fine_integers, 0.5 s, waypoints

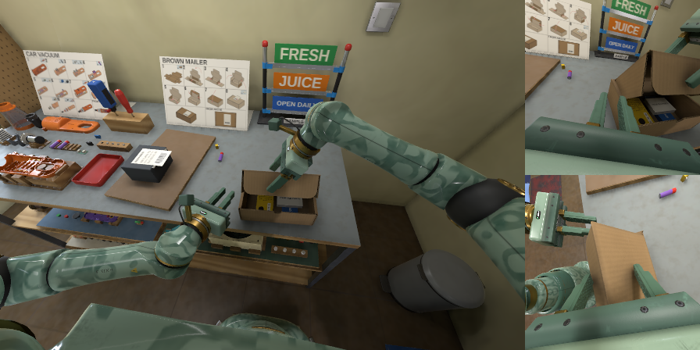R 481 27 938, -7 50 -87, 100 2 -7, 73. L 441 158 886, 93 -25 -25, -26 -96 -1, 20. Base. Head 8 50. Camera 155 11 1336, 64 9 -77, 14 -99 0
48129,2702,93754,-18963,-19049,-4302,7276,44063,15815,88623,23473,-3270,18197,2006,0,0,0,1402,8736

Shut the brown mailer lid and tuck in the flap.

48220,2663,93669,-18968,-19086,-4325,7247,49279,14617,88543,23347,-5901,15574,2006,0,5,1,1407,8735
